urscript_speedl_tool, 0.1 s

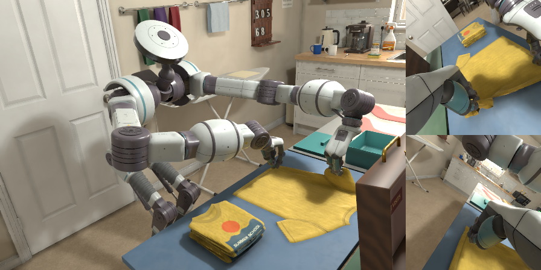R 252 644 1145, 15 98 14, 70 -21 68, 0, tips 19 51 153, 31 59 154, 6 57 153. L 444 593 984, 16 98 15, 69 -22 69, 0, tips 20 -47 154, 31 -62 155, 6 -61 153. Base. Camera 1485, -3 39 92, 100 7 0

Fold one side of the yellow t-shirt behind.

speedl(in_tool([0.000, -0.028, -0.013, -0.14, 0.00, 0.00]), a=5) # right
rq_move(255) # right
set_thumb([-0.019, -0.149, 0.065]) # right
set_index([0.009, 0.119, 0.047]) # right
set_middle([-0.005, 0.068, 0.029]) # right
speedl(in_tool([0.003, -0.087, -0.038, -0.15, -0.01, 0.00]), a=5) # left
rq_move(255) # left
set_thumb([0.000, 0.000, 0.000]) # left
set_index([0.000, 0.000, 0.000]) # left
set_middle([0.000, 0.000, 0.000]) # left
set_base([0.000, 0.000, 0.00])
